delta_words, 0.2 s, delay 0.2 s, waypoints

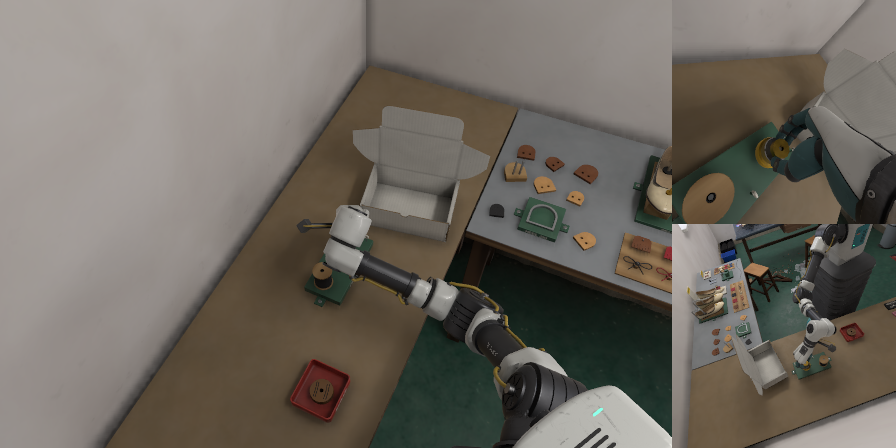R -26 1162 781, -1 100 -2, 2 2 100, 25, tips 16 26 124, 24 66 125, 7 65 125, -10 41 57, -21 40 52. Base. Camera 2051, -3 82 58, 100 4 0

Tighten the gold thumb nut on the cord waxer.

R left 1 up 1 near 1 cw 48 tipright 1 close 15t500514497i498494499m499496499r500500500l501500500 B500500500
